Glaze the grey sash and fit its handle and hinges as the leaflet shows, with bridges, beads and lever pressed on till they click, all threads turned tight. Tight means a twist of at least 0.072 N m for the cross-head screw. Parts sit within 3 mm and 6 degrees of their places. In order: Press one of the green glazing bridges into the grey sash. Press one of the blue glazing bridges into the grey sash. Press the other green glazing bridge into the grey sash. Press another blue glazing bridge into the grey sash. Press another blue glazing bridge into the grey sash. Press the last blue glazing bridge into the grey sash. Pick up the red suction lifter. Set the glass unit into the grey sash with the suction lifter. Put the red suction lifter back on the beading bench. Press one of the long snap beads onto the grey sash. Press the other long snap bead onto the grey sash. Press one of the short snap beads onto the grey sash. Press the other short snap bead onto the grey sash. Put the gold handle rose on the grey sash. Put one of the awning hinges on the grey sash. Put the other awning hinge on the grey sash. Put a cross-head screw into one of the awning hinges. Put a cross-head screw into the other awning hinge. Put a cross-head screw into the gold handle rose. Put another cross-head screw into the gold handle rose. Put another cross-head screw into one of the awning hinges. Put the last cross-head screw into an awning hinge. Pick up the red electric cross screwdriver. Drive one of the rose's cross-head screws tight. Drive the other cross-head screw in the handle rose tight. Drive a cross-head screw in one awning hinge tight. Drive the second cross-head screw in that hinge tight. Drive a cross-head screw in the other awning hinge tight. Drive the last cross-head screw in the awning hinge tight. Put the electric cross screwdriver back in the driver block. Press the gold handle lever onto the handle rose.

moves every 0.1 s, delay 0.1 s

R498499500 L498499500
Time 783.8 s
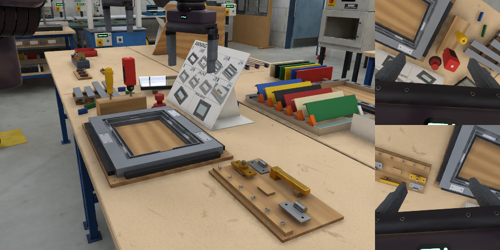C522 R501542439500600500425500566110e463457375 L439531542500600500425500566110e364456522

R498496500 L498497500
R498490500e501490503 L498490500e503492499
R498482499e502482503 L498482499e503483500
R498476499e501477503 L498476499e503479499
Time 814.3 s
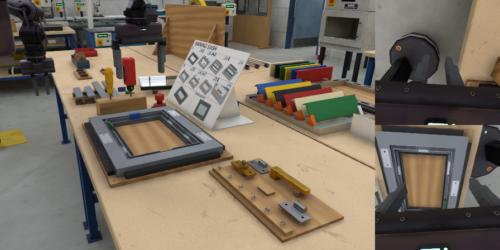C522 R469550459500600500417500445110e483462389 L360588544501600500588499548026e291491542

L458499524500468500500
L456499527500469501500
L453499529500472501500
L449499531500475500500
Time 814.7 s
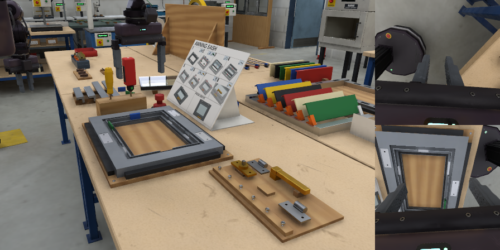C522 R469550459500600500417500445110e483462389 L340588555500600500554500584026e276490531

Re500499502 L448500533500477500500e484502481
L447500534501478500500
L449500535501479500500
L451501533500479501500
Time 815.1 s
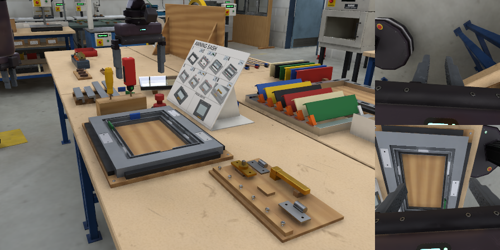C522 R468550459500600500417500445110e483461389 L317588570501600500519499598026e269490521

L455501533500480501500
L463500527500483500500
L474499518501487500500
L485499509501492501500
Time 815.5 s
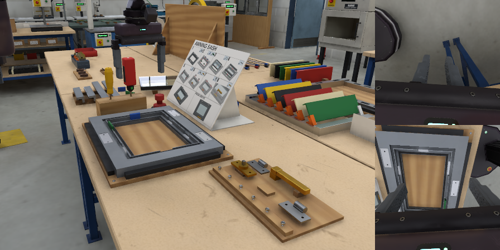C522 R469550459500600500417500445110e483461389 L297589585501600500489500599026e269490523

L494499503
hold
hold
hold
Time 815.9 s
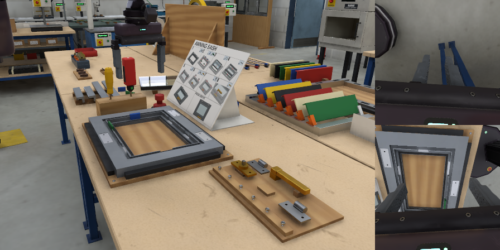C522 R469550459500600500417500445110e483461389 L292589588500600500482500598026e270490523

hold
hold
L502499497
hold
hold
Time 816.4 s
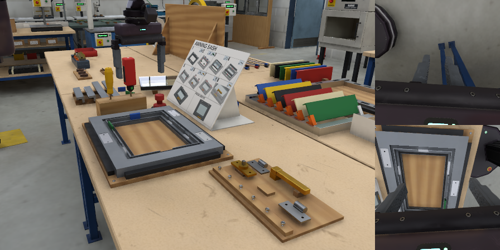C522 R468550459500600500417500445110e483461389 L293589587500600500483500598026e270490523

hold
B501500496
B505502487
B509503475
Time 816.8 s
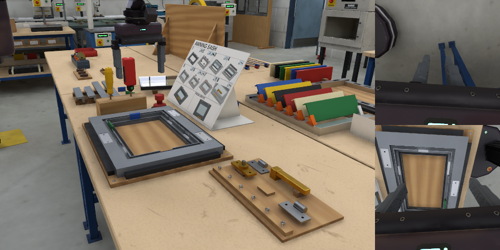C522 R469550459500600500416500445110e483461389 L294589588500600500483500599026e270490524

L502499500 B514504463
B518506452
B522507442
B524507435
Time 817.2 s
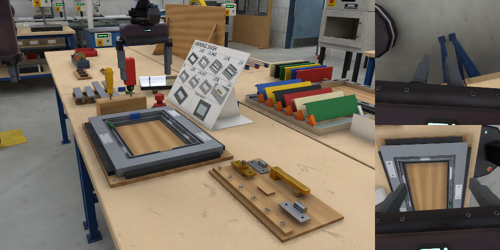C522 R474550452500600500411500454110e481461382 L314589599500600500494500600026e284490539

B526507430
B527507427
B528508426
B527508427
